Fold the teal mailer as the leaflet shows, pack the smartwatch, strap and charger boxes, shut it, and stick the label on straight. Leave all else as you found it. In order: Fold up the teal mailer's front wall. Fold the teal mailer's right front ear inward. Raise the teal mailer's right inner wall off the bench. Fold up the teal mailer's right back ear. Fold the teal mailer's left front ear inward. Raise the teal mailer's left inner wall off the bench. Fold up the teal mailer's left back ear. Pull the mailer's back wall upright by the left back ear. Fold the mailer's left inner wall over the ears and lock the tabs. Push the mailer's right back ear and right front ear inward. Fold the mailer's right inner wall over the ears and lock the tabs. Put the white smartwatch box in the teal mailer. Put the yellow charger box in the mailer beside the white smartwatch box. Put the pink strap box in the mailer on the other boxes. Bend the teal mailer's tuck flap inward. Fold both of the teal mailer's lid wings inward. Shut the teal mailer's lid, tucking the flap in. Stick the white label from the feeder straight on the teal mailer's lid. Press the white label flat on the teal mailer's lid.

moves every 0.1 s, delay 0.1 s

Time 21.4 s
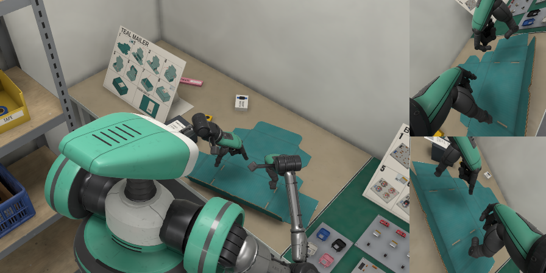C544 R555788489500600504490496599027t516518606i516576608m506544574r490540566l479539560e560778385 L526788517502600501402502480068t515511623i516398625m506457575r490460567l478461559e428769496

R494524453505488501500e483499439 L519517516500508501500
R495521462504490501500e482499451 L509535508
R497514473502492501500e485499468 L503542503
R498507487 L500541501
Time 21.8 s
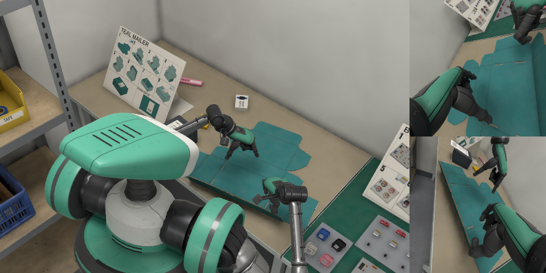C544 R553796472498599510476490597027t516517606i516576608m506544574r490540566l479539560e554777365 L533796522500600500400500490068t515510624i516398625m506457575r490460567l478461559e432768496

R499504495 L499534501
R500501499500500500500 L500528500
L500524500
L500520500
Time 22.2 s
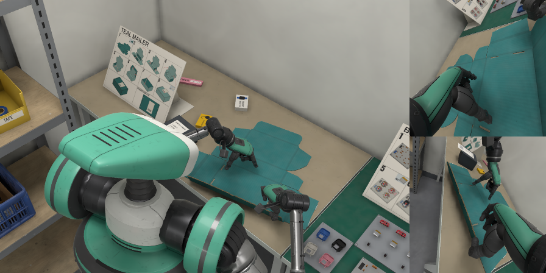C544 R553797470498599510474489596027t516517606i516576608m506544574r490540566l479539560e553777363 L533809522500600500401500490068t515510624i516398625m506457575r490460567l478461559e431771494

R500500500 L500517500
L499515500
L500512500
L500510500
